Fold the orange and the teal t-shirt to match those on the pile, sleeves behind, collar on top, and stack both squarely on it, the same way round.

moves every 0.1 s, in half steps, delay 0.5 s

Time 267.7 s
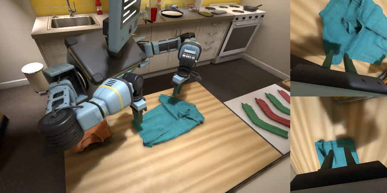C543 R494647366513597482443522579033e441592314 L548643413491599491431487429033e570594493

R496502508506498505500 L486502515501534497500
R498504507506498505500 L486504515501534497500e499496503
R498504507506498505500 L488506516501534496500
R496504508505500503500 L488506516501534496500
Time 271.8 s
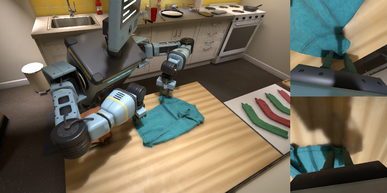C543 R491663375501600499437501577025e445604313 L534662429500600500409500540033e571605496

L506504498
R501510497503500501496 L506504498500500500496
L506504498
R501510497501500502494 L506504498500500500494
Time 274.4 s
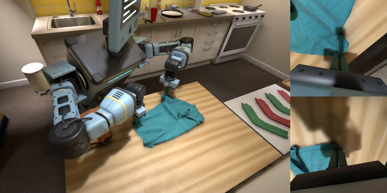C543 R490661375500600500439500580004e444603313 L539658429500600500420500560004e571604499

hold
hold
hold
R500498500501502502500 L501492497500502500500
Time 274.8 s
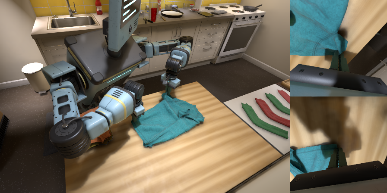C543 R489660377500600500441500581004e444602313 L540657430500600500428500569004e570603501

R500496500 L505484494501506502500
R500496500503502501500 L506478492501506502500
R500494500505500503500 L507478489503506503500
R501494497506500505500 L508476487503508503500
R501494497506502505500 L510476484503508503500
R501494497506502505500 L510476484505506503500
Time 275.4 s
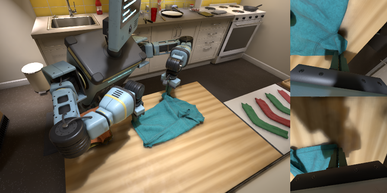C543 R489660377499600500441499581004e444602313 L540656430500600500428500570004e570603500

R501492497508502504500 L511476482506506505500
R503492495508502506500 L514478479506508506500
R503492495511502507500 L516478476508508506500
R505492494511502509500 L517478474508506506500
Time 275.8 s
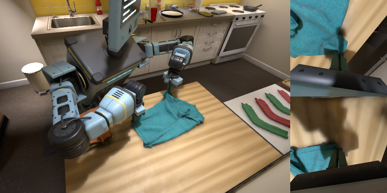C543 R489659376497600503442496581004e443602313 L542651427498600502432497574004e571601498

R505494494513502508500 L518480471511506507500e501482462
R505494494513502508500 L520484471511506509500e499484458
R505494494513502507500 L519488469511506509500e501496456
R505494494513502507500 L521490466511506507500e499498452
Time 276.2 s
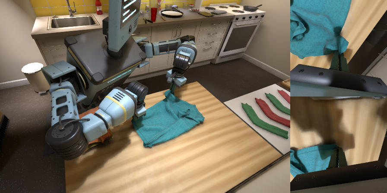C543 R489657376494599509443489582004e442603312 L544646423494600507437491577004e571599493

R504496492511502509500e497504499 L521492466511506507500
R506496492511502509500 L521494468513506507500
R506498492513502508500 L519500469513506508500e493488450
R506502492515502508500 L519504469513504508500e489480453
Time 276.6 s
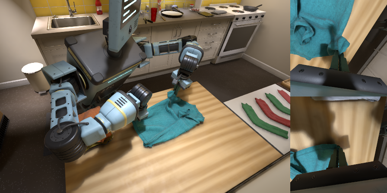C543 R490656374488598518446478581004e441605311 L548642417489598515441481578004e571596485

R506502492513502508500 L519508469513504508500e487480452
R506504492513502508500 L518514471513504507500e486486450
R506506492513502508500 L517518474511504507500e485486454
R504506492513500508500 L516518476511502507500e485492454
